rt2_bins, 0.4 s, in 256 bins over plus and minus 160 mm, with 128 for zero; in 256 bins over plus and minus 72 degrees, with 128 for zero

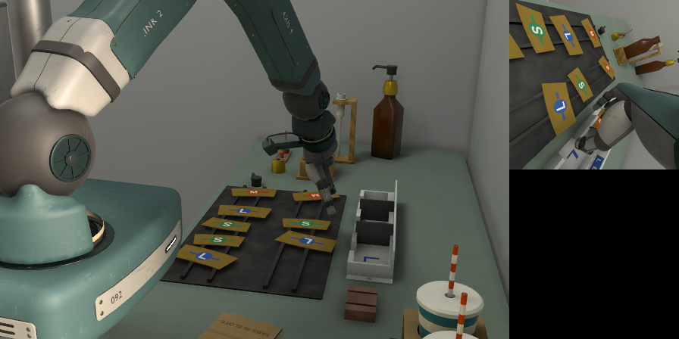R 275 547 78, 36 -17 -92, -20 95 -25, 42, tips 15 7 124, 15 86 125, 6 43 74. Base. Camera 457 -524 526, -28 90 -33, 96 29 0

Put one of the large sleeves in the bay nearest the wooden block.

0 104 117 106 144 159 78 142 128 128 128 128 128 128 128 128 128 128 128 128
